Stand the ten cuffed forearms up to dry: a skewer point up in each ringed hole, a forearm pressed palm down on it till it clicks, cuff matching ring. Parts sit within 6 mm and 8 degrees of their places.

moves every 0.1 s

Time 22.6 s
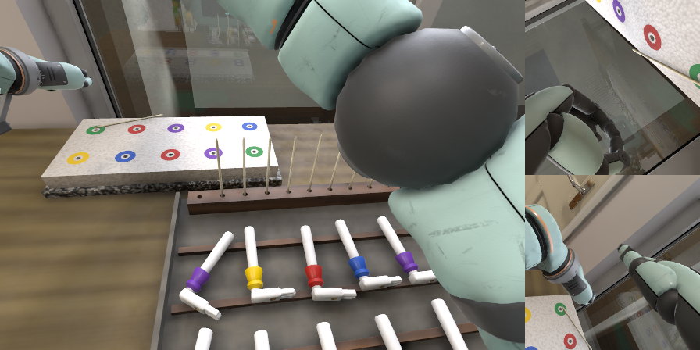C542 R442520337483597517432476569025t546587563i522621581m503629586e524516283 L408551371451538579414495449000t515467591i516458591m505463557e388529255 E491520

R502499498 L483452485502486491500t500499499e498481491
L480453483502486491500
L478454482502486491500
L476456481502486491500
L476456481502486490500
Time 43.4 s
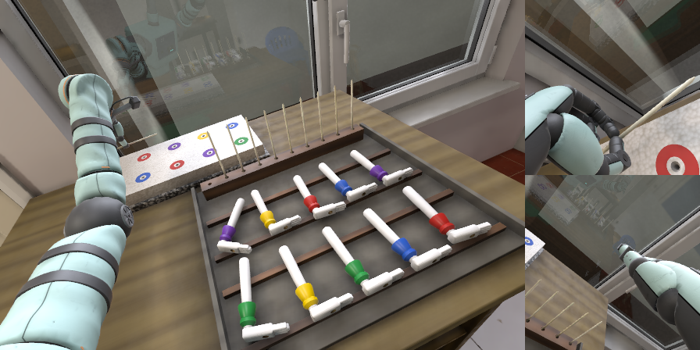C539 R522521349497597524488476596025t546587563i522621581m503629586e555517256 L387574396500600500565500424000t515468590i516456591m506463554e419564313 E532520

L500498498
Lt500497499i501504498
B500500501
B502498508
B506495522
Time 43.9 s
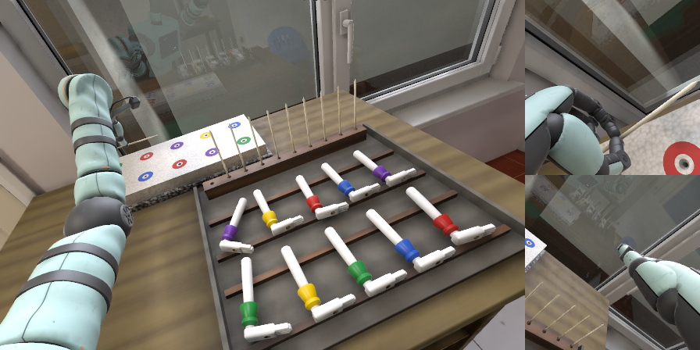C539 R522521349497597524488476596025t546587563i522621581m503629586e555517255 L387574396500600500565500424000t515468590i517456592m506463554e420564314 E532520

B511491538
B515488551
B518486561
B519485566
B519485568
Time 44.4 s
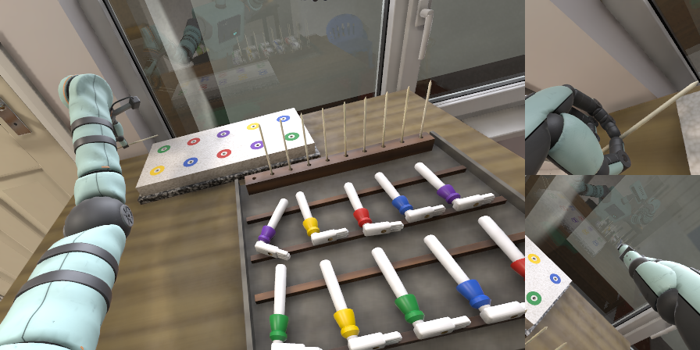C539 R522521349497597524488476596025t546587563i522621581m503629586e555517253 L387574396500600500565500424000t515468590i517456592m506463554e421563314 E532520

B519486565
B517487558
B514489548
B510492535
B505496520
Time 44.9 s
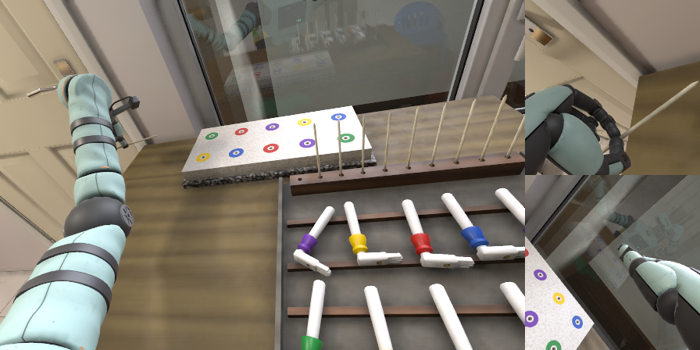C539 R522521349497597524488476596025t546587563i522621581m503629586e555517254 L387574395500600500565500424000t515468590i517456592m506463554e419563313 E532520

B502498510
B504496514
B509492528
B514488543
B518484555
